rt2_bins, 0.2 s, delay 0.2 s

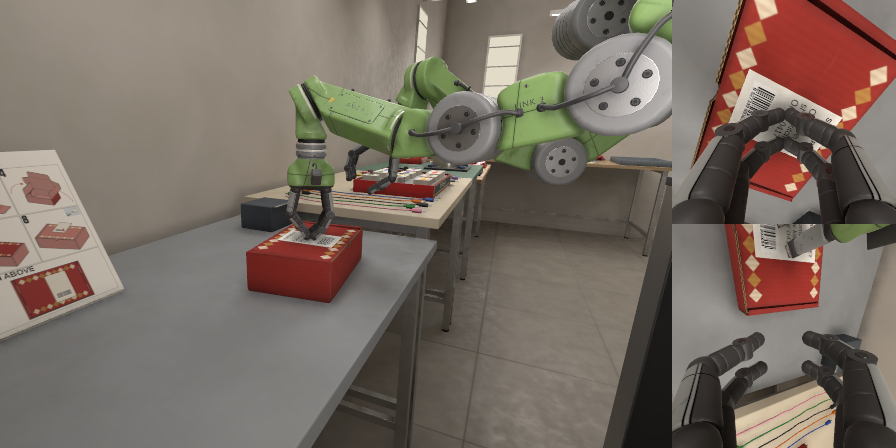R 503 -175 178, 50 -1 -86, 86 -3 50, 39, tips 19 -28 146, 18 28 147, -18 28 146, -18 -28 147. L 583 -30 91, 1 0 -100, 91 41 1, 0, tips 19 7 146, 18 -6 146, -18 -6 146, -18 6 146. Base. Camera 346 674 300, 24 -94 -25, -97 -25 2

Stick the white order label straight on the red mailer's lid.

0 129 128 127 128 128 128 175 128 128 128 128 128 128 128 128 128 128 128 128 121 128 137 128 128 128 255 128 128 128 128 128 128 128 128 128 128 128 128 128 128 128
